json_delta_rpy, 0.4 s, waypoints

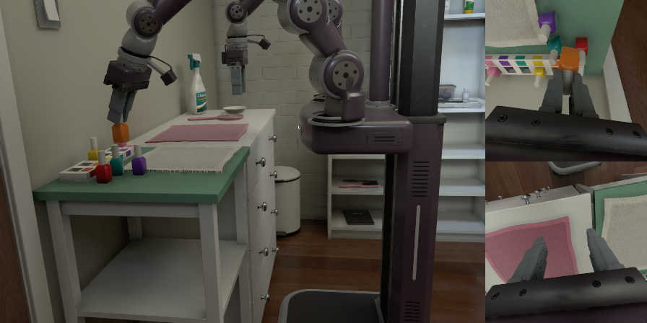R 338 -109 962, 0 0 -100, 0 100 0, 60. L 545 301 949, 41 -10 -91, 25 97 0, 15. Base. Camera 106 1227 1086, 16 -95 -25, -99 -16 -4

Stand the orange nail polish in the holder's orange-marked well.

{"right": {"position": {"x": 1.2, "y": -0.2, "z": -0.5}, "rotation": {"roll": 0.1, "pitch": 0.1, "yaw": 0.0}}, "left": {"position": {"x": 91.0, "y": -39.9, "z": -4.2}, "rotation": {"roll": 0.0, "pitch": -0.1, "yaw": 11.6}, "grip": 0.09}}
